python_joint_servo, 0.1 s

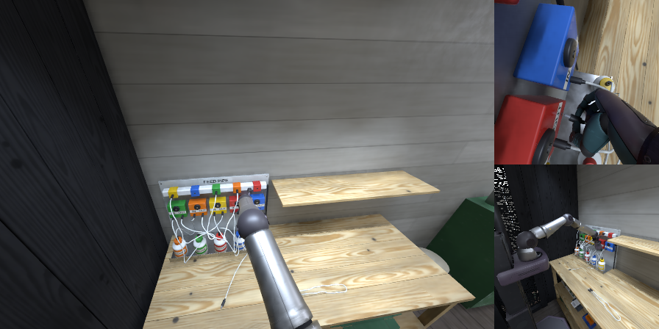R joints -13 75 -19 46 19 39 111, 809 82 224, 51 53 -68, -6 -76 -64, 1, tips 16 35 106, 19 56 108, 7 45 62, -10 44 56, -22 42 50. Torso joints 917. Base. Camera 34 142 1011, 87 -11 -47, -13 -99 0
arm.servo_j([-0.226, 1.308, -0.323, 0.811, 0.327, 0.684, 1.938])
arm.gripper.move(0.001)
arm.move_thumb(0.016, 0.035, 0.106)
arm.move_index(0.019, 0.056, 0.108)
arm.move_middle(0.007, 0.045, 0.062)
arm.move_ring(-0.010, 0.044, 0.056)
arm.move_little(-0.022, 0.042, 0.050)
torso.move(0.917)
base.move(0.000, 0.000, 0.000)

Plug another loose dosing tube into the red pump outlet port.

arm.servo_j([-0.237, 1.344, -0.358, 0.736, 0.322, 0.761, 2.018])
arm.gripper.move(0.000)
arm.move_thumb(0.019, 0.050, 0.098)
arm.move_index(0.022, 0.041, 0.098)
arm.move_middle(0.007, 0.045, 0.063)
